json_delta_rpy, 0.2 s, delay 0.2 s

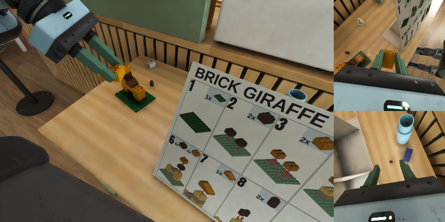R 553 -274 158, 17 51 -85, 95 -31 0, 56. L 417 248 242, 17 -62 -77, -96 -26 -1, 31. Base. Camera 211 32 437, 59 27 -76, 42 -91 0

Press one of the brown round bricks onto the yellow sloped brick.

{"right": {"position": {"x": 0.8, "y": 2.7, "z": -26.7}, "rotation": {"roll": -0.4, "pitch": 0.2, "yaw": 0.0}}, "left": {"grip": 0.00}}
